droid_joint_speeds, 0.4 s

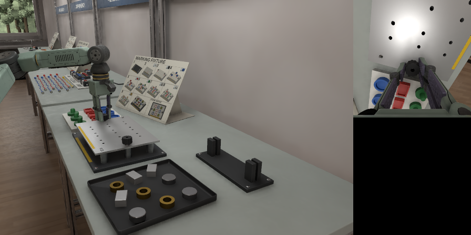R joints -66 106 78 110 70 95 37, 667 66 939, 0 0 -100, -99 -11 0, 30. Torso joints 614. Base. Camera 179 -1015 1305, 59 74 -31, 78 -63 0

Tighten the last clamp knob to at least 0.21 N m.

[0.00, 0.00, 0.00, 0.00, 0.00, 0.00, 0.00, 0.64, 0.000, 0.000, 0.000, 0.000]
